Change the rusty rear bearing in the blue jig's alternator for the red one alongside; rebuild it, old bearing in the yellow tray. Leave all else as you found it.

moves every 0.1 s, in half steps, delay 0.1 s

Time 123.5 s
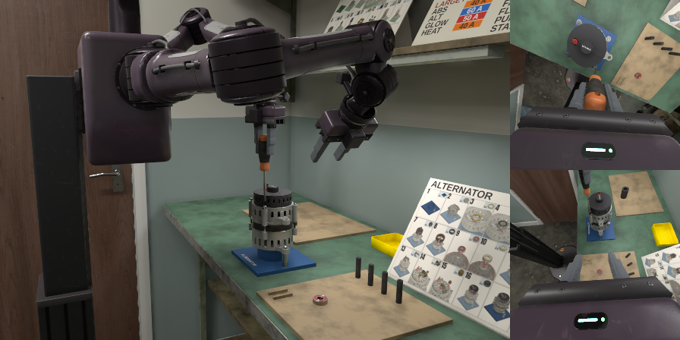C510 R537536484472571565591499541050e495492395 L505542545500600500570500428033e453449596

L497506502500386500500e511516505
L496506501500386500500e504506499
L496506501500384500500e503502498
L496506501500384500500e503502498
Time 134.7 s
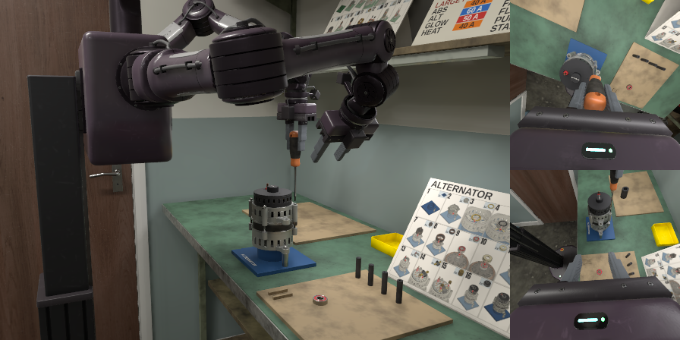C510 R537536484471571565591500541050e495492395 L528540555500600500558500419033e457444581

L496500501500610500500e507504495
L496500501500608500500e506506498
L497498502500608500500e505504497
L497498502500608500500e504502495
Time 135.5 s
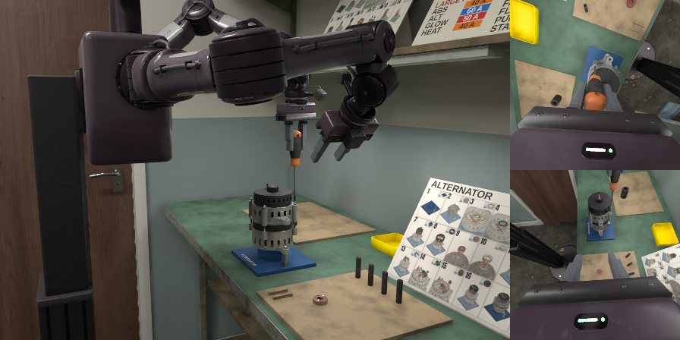C510 R537536484471571565591500541050e495492395 L527540555500600500419500441033e457444581

L497498502500564500500
L497498499500522500500
hold
L496498501
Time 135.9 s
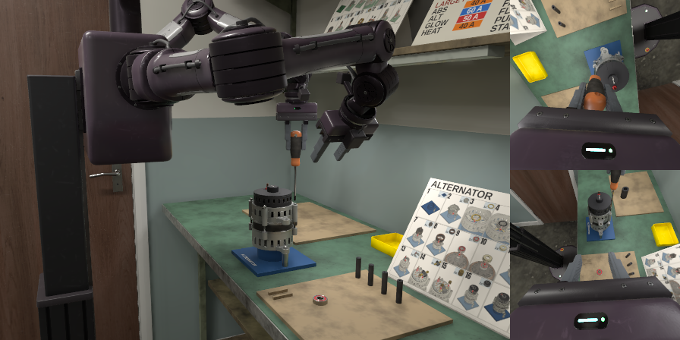C510 R537536484472571565591500541050e495492395 L528540556500600500400500495033e457443580

L497500502
L497504502
L498510501
L498512501
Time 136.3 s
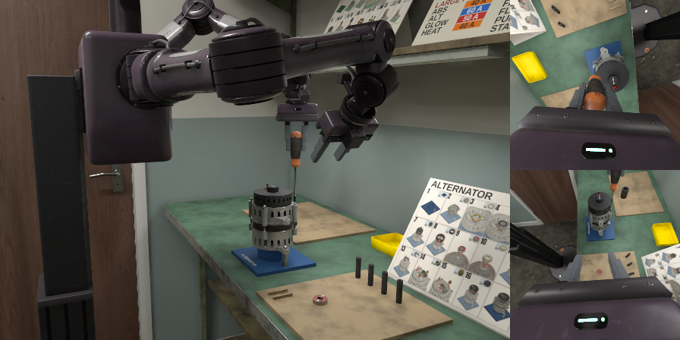C510 R537536484472571565591500541050e495492395 L528541555500600500400500495033e457444581

L497512502500494500500
L497508502500452500500
L496506501499408498500
L497506502499390498500
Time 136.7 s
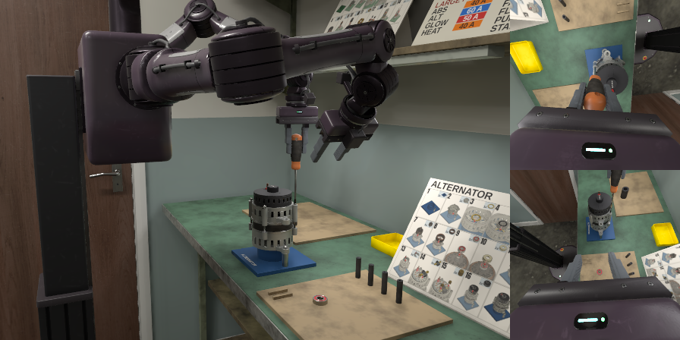C510 R537536484472571565591499541050e495492395 L528543555500600500404500471033e458446581

L497506502499386498500
L497506502499384498500
L497506502499384498500
L497506502499386498500
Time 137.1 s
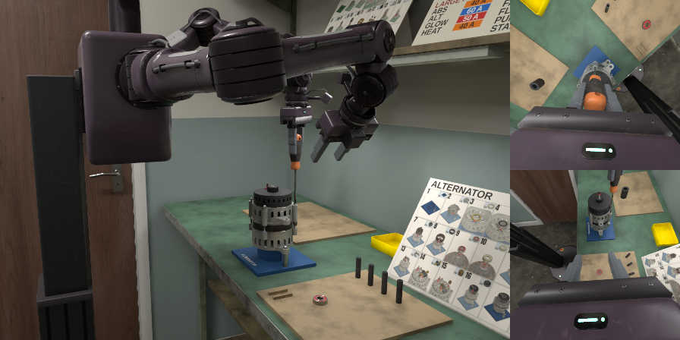C510 R537536484472571565591499541050e495492395 L528543555500600500460500409033e461451587

L497506502499386498500e511526512
L497506502499384498500e508516504
L497506502499384498500e504508499
L497506502499384498500e504506499
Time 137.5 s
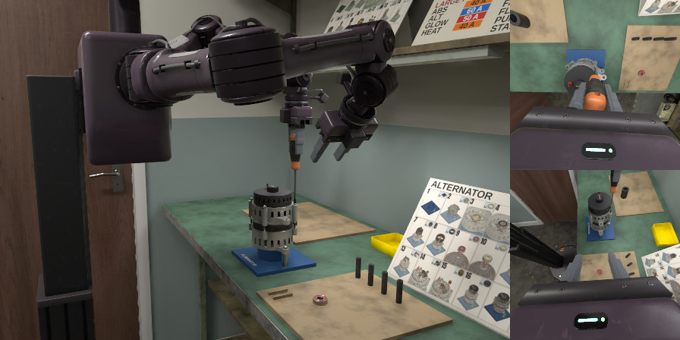C510 R537536484472571565591500541050e495492395 L528543555500600500543500410033e462456590

L497506502500386500500e505504497
L497506502500386500500e504502495
L497506502500384500500e506508498
L496506501500384500500e506506498
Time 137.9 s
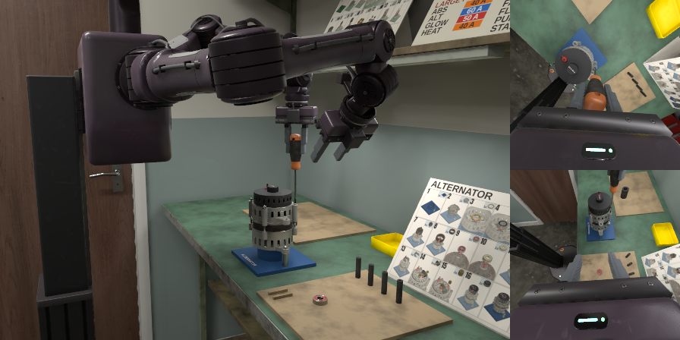C510 R537536484472571565591499541050e495492395 L528543555500600500593500464033e462456590

L497506502500384500500e505504497
L496506501500386500500e505506497
L496506501500386500500e503504498
L497506502500386500500e503504498
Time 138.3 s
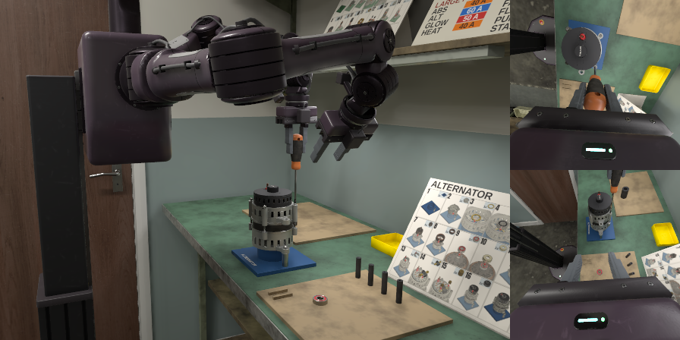C510 R537536484472571565591500541050e495492395 L528543555500600500582500557033e462456590

L497506502500384500500e506508498
L497506502500384500500e505506497
L497506502500392500500e504508499
L496506501500432500500
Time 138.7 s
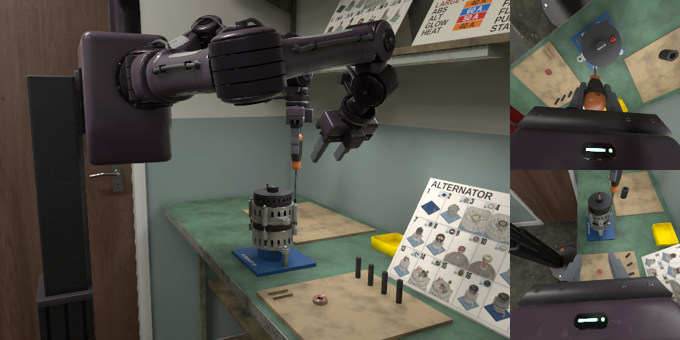C510 R537536484472571565591499541050e495492395 L528543555500600500520500598033e462456590

hold
hold
hold
L495498503500506500500
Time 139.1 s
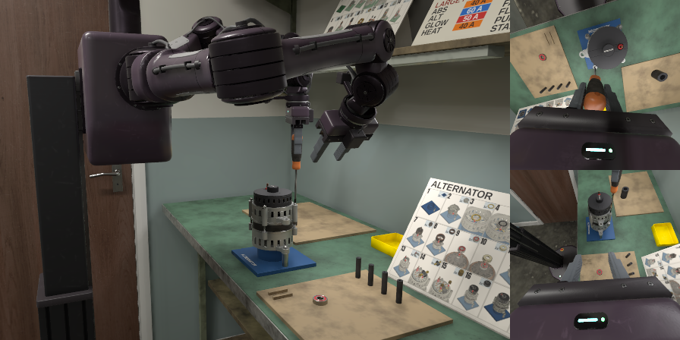C510 R537536484472571565591499541050e495492395 L528543555500600500491500600033e462457590

L495488503500512500500
L497484502500524500500
L496486501500540500500
L493492500500570500500e496480483
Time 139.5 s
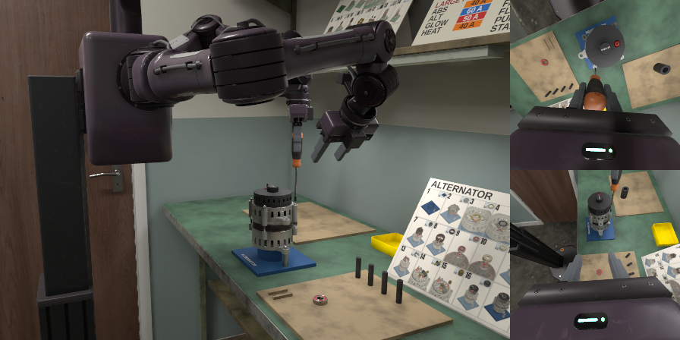C510 R537536484471571565591500541050e495492395 L528541556500600500501500600033e462456590

L494496499500596500500e494476480
L496496501500606500500
L497498502500608500500e494478477
L497500502499608498500
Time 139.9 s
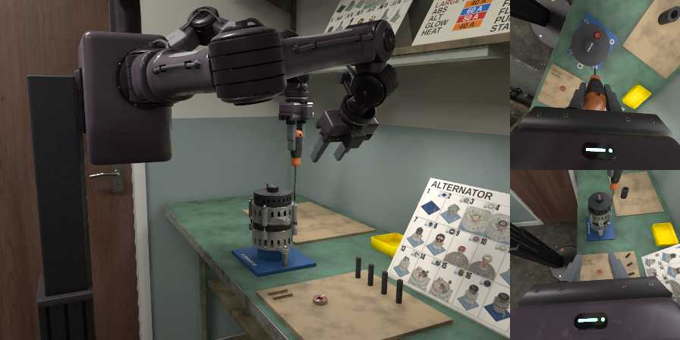C510 R537536484472571565591499541050e495492395 L528540555500600500569500572033e460451587

L497498502499608498500e492476474
L497496502500608500500
L496498501502608499500e498488480
L496498501501608497500e503500493
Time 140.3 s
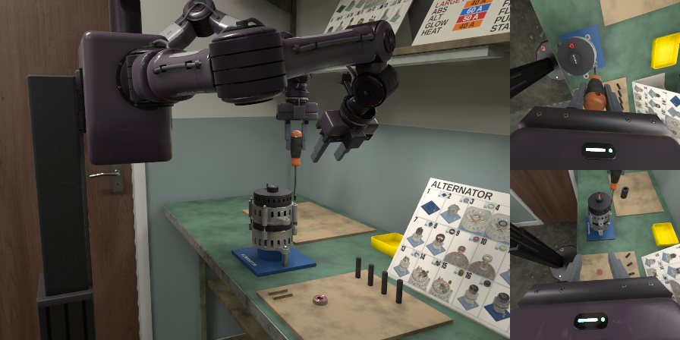C510 R537536484471571565591500541050e495492395 L528540556500600500600500498033e457445582

L497498502500608500500e504502495
L497498502500608500500e504502492
L497500502500608500500e507504495
L497500502500608500500e507506500
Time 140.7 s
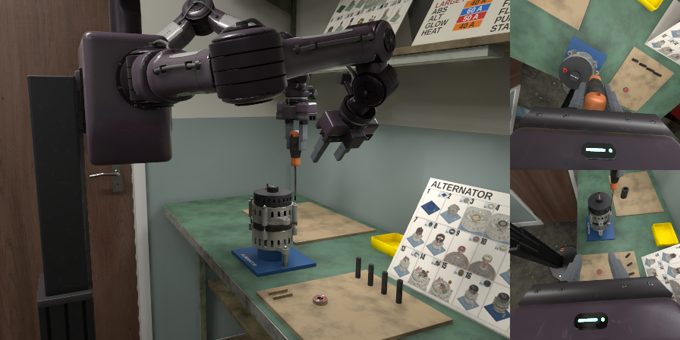C510 R537536484471571565591500541050e495492395 L528540555500600500566500425033e457444581

L496498501500608500500e506506498
L496498501500610500500e505502494
L496498501500610500500e504500492
L497498502500610500500e505502494
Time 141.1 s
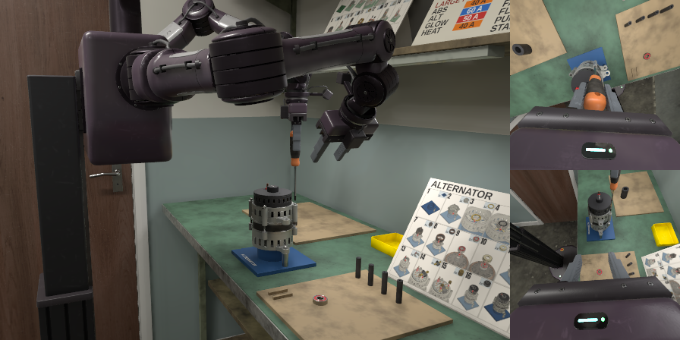C510 R537536484472571565591500541050e495492395 L528540556500600500489500401033e457444581

L497498502500608500500e505504494
L497498499500608500500e506506498
L497498499500608500500e507506495
L497498502498608501500e505502494
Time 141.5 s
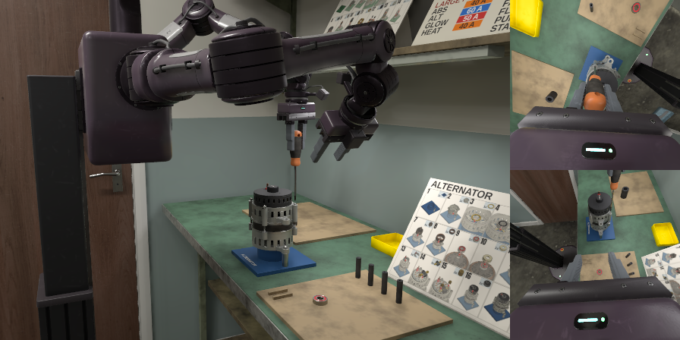C510 R537536484471571565591500541050e495492395 L528540555500600500426500433033e457444581

L497498502500602500500e505504497
L496498501500564500500
hold
hold
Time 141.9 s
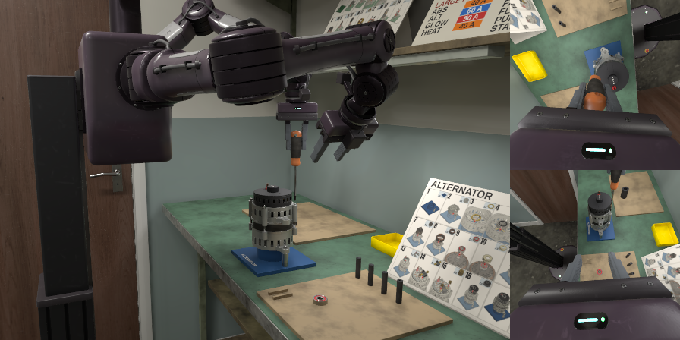C510 R537536484471571565591500541050e495492395 L528540556500600500400500495033e457444581

L496498501500500500500
L496500501
L498506501
L498510501
L496512501
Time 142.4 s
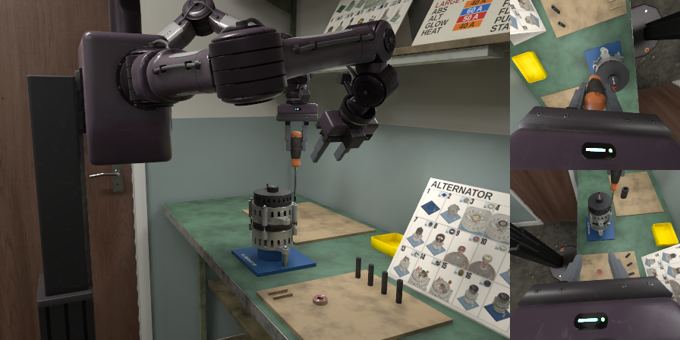C510 R537536484472571565591500541050e495492395 L528541555500600500400500495033e457444581

L496512501499494498500
L496508501499454498500
L497506502500408500500
L497506502500388500500
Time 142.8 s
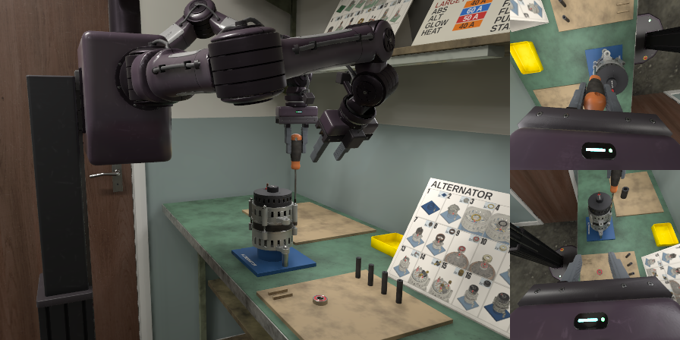C510 R537536484472571565591499541050e495492395 L528543555500600500402500481033e458446582

L497506502499386498500
L497506502499386498500
L497506502497384499500
L497506502499384498500
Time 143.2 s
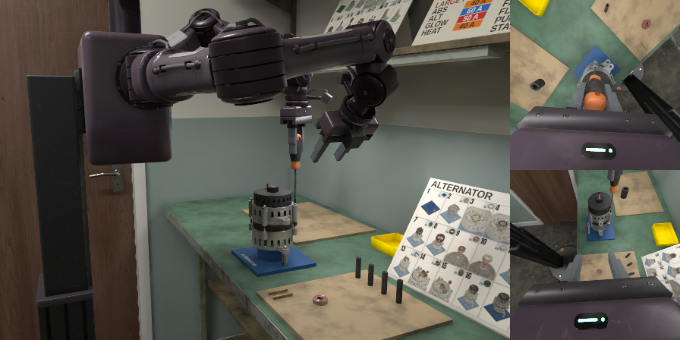C510 R537536484472571565591500541050e495492395 L528543555500600501449500414033e461452587

L497506502499384498500e510522510
L497506502499384498500e507512503
L496506501500384500500e506506498
L497506502500386500500e504502495
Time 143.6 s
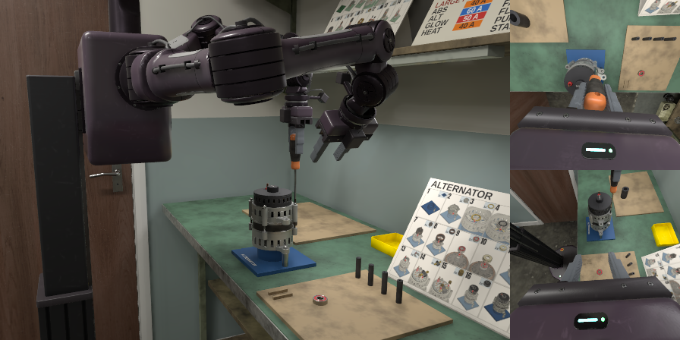C510 R537536484472571565591499541050e495492395 L528543555500600500543500410033e462456590

L497506502500386500500e505506497
L496506501500384500500e505506497
L496506501500384500500e505504497
L496506501500386500500e506506498
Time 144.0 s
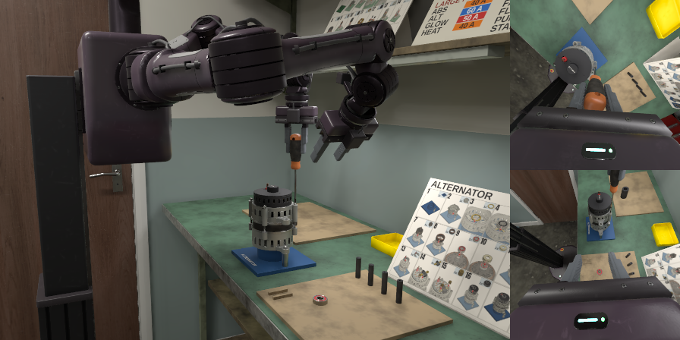C510 R537536484472571565591500541050e495492395 L528543555500600500597500475033e462456590

L497506502500386500500e505504497
L497506502500384500500e505506497
L496506501500384500500e505506497
L496506501500384500500e504502495
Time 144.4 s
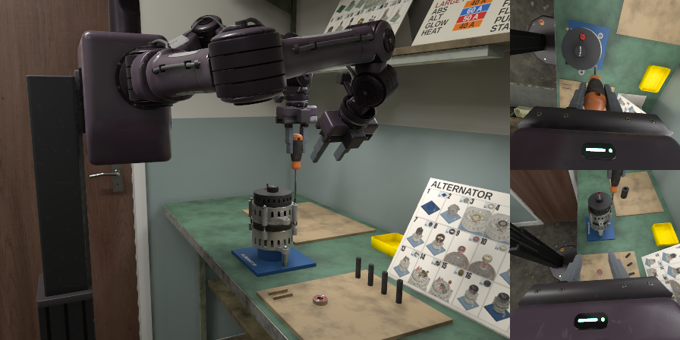C510 R537536484472571565591500541050e495492395 L528543555500600500582500557033e462456590

L497506502500384500500e505504497
L497506502500386500500e506508498
L497506502500394500500
L496506501500432500500
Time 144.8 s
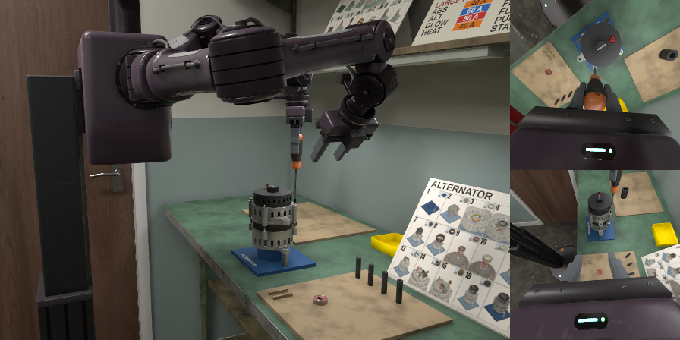C510 R537536484472571565591499541050e495492395 L528543555500600500521500598033e462456590

hold
hold
hold
L497498502500504500500e499490491
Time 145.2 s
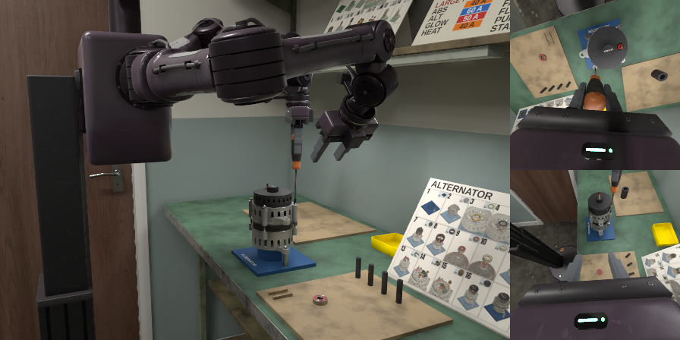C510 R537536484472571565591499541050e495492395 L528543555500600500491500600033e463458591

L497488502500512500500e494478485
L496484501500524500500e492474481
L494486499500540500500e493478483
L494490502500570500500e498486487
